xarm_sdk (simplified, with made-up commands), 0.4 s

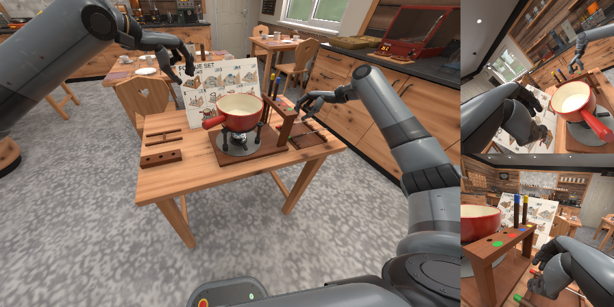R 664 -387 938, -3 51 -86, 95 29 14, 26, tips 16 25 123, 25 68 124, 6 68 124, -13 40 67. L 629 62 1125, 21 -26 -94, -61 72 -34, 26, tips 17 -25 123, 25 -68 125, 6 -68 124, -13 -40 67. Base. Camera 130 -11 1287, 70 -9 -71, -13 -99 0
right.set_servo_cartesian([664.5, -386.8, 937.8, 171.0, -29.2, 111.5])
right.set_gripper_position(232)
right.move_thumb(16.3, 25.4, 123.1)
right.move_index(25.5, 68.5, 124.4)
right.move_middle(5.6, 67.8, 124.1)
right.move_ring(-13.1, 40.1, 66.6)
left.set_servo_cartesian([629.4, 61.6, 1125.2, -160.2, -0.5, -139.9])
left.set_gripper_position(231)
left.move_thumb(16.9, -25.5, 123.4)
left.move_index(25.4, -67.9, 124.7)
left.move_middle(5.6, -68.3, 124.2)
left.move_ring(-13.1, -40.4, 66.8)
base.move(0.0, 0.0, 0.0)

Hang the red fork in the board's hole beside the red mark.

right.set_servo_cartesian([700.0, -388.0, 901.3, 175.1, -12.5, 114.9])
right.set_gripper_position(234)
right.move_thumb(16.4, 25.2, 123.1)
right.move_index(25.1, 68.6, 124.3)
right.move_middle(5.6, 67.9, 124.1)
right.move_ring(-13.4, 40.1, 65.8)
left.set_servo_cartesian([629.4, 61.6, 1125.3, -160.3, -0.6, -139.9])
left.set_gripper_position(229)
left.move_thumb(17.0, -25.5, 123.4)
left.move_index(25.8, -67.6, 124.7)
left.move_middle(5.6, -68.3, 124.7)
left.move_ring(-13.3, -40.4, 66.9)
